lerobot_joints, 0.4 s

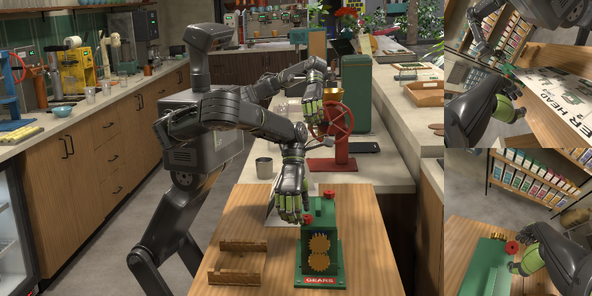R joints 115 32 -123 116 -94 92 -10, 435 -202 195, 16 12 -98, 4 -99 -11, 54, tips 15 12 124, 21 81 125, 4 81 125, -13 81 121, -27 84 109. L joints 112 96 -89 123 131 -81 -64, 302 312 321, 22 -5 -97, 3 100 -5, 25, tips 15 -27 124, 21 -67 126, 3 -67 125, -13 -67 121, -27 -69 109. Torso joints 451. Base. Camera 861 -1384 767, -47 84 -28, 88 47 -7
{"right_j1.pos": 115.3, "right_j2.pos": 32.2, "right_j3.pos": -123.0, "right_j4.pos": 116.1, "right_j5.pos": -93.7, "right_j6.pos": 92.3, "right_j7.pos": -10.2, "right_grip.pos": 56, "right_thumb_x.pos": 14.6, "right_thumb_y.pos": 12.0, "right_thumb_z.pos": 123.9, "right_index_x.pos": 21.0, "right_index_y.pos": 80.8, "right_index_z.pos": 125.3, "right_middle_x.pos": 4.0, "right_middle_y.pos": 81.1, "right_middle_z.pos": 125.1, "right_ring_x.pos": -12.5, "right_ring_y.pos": 81.4, "right_ring_z.pos": 121.2, "right_little_x.pos": -27.2, "right_little_y.pos": 83.7, "right_little_z.pos": 109.2, "left_j1.pos": 112.3, "left_j2.pos": 96.4, "left_j3.pos": -89.0, "left_j4.pos": 122.6, "left_j5.pos": 130.8, "left_j6.pos": -81.4, "left_j7.pos": -64.5, "left_grip.pos": 26, "left_thumb_x.pos": 14.8, "left_thumb_y.pos": -27.0, "left_thumb_z.pos": 124.2, "left_index_x.pos": 21.3, "left_index_y.pos": -66.7, "left_index_z.pos": 125.6, "left_middle_x.pos": 3.4, "left_middle_y.pos": -66.6, "left_middle_z.pos": 125.4, "left_ring_x.pos": -12.6, "left_ring_y.pos": -66.9, "left_ring_z.pos": 121.3, "left_little_x.pos": -27.4, "left_little_y.pos": -69.3, "left_little_z.pos": 109.5, "t1.pos": 450.5, "forward.pos": 0.0, "left.pos": 0.0, "turn_left.pos": 0.0}

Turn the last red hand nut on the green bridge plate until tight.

{"right_j1.pos": 112.8, "right_j2.pos": 25.8, "right_j3.pos": -124.2, "right_j4.pos": 105.9, "right_j5.pos": -90.3, "right_j6.pos": 96.8, "right_j7.pos": -21.7, "right_grip.pos": 57, "right_thumb_x.pos": 14.6, "right_thumb_y.pos": 12.0, "right_thumb_z.pos": 123.9, "right_index_x.pos": 21.0, "right_index_y.pos": 81.0, "right_index_z.pos": 125.3, "right_middle_x.pos": 4.0, "right_middle_y.pos": 80.8, "right_middle_z.pos": 124.8, "right_ring_x.pos": -12.4, "right_ring_y.pos": 81.1, "right_ring_z.pos": 121.2, "right_little_x.pos": -27.8, "right_little_y.pos": 83.5, "right_little_z.pos": 109.3, "left_j1.pos": 112.4, "left_j2.pos": 96.5, "left_j3.pos": -88.9, "left_j4.pos": 122.8, "left_j5.pos": 130.8, "left_j6.pos": -81.4, "left_j7.pos": -64.3, "left_grip.pos": 26, "left_thumb_x.pos": 14.8, "left_thumb_y.pos": -26.7, "left_thumb_z.pos": 124.2, "left_index_x.pos": 21.3, "left_index_y.pos": -67.0, "left_index_z.pos": 125.7, "left_middle_x.pos": 3.5, "left_middle_y.pos": -66.7, "left_middle_z.pos": 125.4, "left_ring_x.pos": -12.6, "left_ring_y.pos": -67.6, "left_ring_z.pos": 121.7, "left_little_x.pos": -27.7, "left_little_y.pos": -68.8, "left_little_z.pos": 109.5, "t1.pos": 450.5, "forward.pos": 0.1, "left.pos": 0.0, "turn_left.pos": 0.0}
